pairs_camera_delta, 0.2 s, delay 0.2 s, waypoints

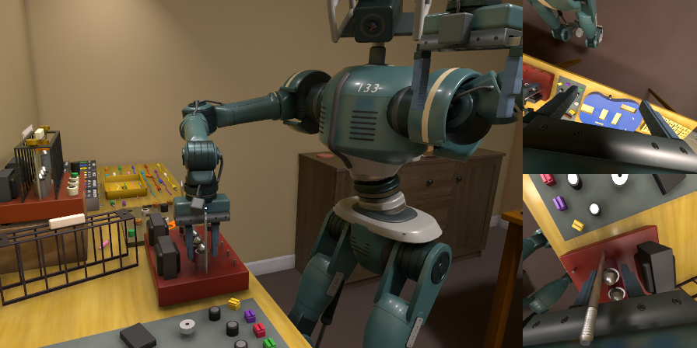R -126 166 789, -2 97 25, -95 6 -30, 40. L 272 -96 511, -3 97 25, 56 22 -80, 110. Base. Camera 437, 2 -97 -25

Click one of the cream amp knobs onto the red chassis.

R: position x=+8 y=-57 z=+10 rotation rx=+0.1 ry=-0.7 rz=-0.1 grip=-5 | base forward=+0 left=+0 turn_left=+0.0
